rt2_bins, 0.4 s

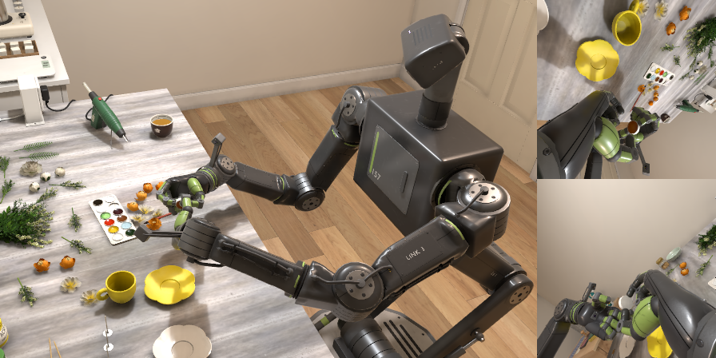R 549 -129 178, 26 96 8, 95 -27 13, 12, tips 16 27 106, 18 65 108, 6 44 64, -10 42 57, -22 41 52. L 553 -114 179, -27 -96 4, -12 7 99, 28, tips 16 -17 107, 16 -76 108, 6 -44 74, -10 -40 66, -21 -39 60. Camera 825 831 990, -36 -72 -59, -91 41 7

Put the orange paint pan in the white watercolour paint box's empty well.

0 128 128 128 128 128 128 255 129 128 128 128 128 128 128 128 128 128 128 128 128 128 128 122 111 128 128 128 128 181 128 128 128 128 128 128 128 128 128 128 128 128 128 128 128
